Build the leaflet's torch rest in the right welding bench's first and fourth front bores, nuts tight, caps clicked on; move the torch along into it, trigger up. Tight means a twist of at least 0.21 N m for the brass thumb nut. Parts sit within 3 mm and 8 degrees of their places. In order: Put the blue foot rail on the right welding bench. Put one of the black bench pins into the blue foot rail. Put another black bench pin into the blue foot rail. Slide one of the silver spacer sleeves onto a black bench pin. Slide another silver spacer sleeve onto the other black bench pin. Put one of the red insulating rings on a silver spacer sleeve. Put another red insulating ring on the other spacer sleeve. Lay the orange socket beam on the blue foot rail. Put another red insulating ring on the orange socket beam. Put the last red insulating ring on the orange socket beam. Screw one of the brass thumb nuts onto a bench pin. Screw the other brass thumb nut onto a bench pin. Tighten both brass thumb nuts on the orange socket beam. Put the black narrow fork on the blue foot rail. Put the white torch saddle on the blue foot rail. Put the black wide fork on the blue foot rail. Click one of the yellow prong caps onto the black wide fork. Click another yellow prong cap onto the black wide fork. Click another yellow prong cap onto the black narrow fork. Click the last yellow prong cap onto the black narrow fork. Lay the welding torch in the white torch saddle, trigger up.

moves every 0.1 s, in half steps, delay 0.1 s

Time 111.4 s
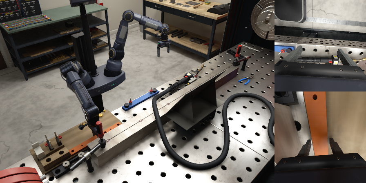C536 R422779503500600500438500578049e389679547 L551723693500600500578500563110e484640692

R502504492500500500460
R502504492500500500490
R502504492500500500490
R502504492500500500490
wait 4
R502488492
R505472496
R523452513
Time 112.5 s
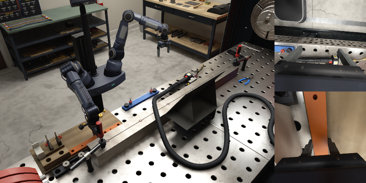C536 R422778503500600500438500578044e389679548 L551723693500600500578500563110e484640692

R543444538
R559456558
R569474570502498501500
R573484575
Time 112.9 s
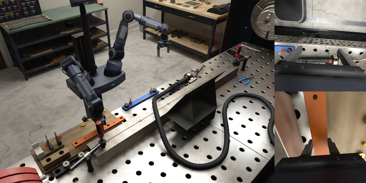C536 R429769512500600500438501578044e391671553 L551723693500600500578500563110e484640692

R574484577
R574484577
R572484576
R576484578
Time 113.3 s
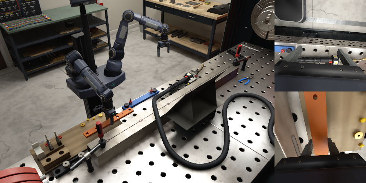C536 R444766530500600500438500578044e399665560 L551723693500600500578500563110e484640692

R576484578
R576482578
R572484576
R574484577
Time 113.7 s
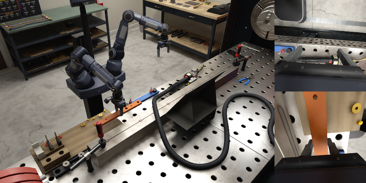C536 R460763548500600500438500578044e408663567 L551723693500600500578500563110e484640692

R576484578
R574484577
R575484580
R576482581
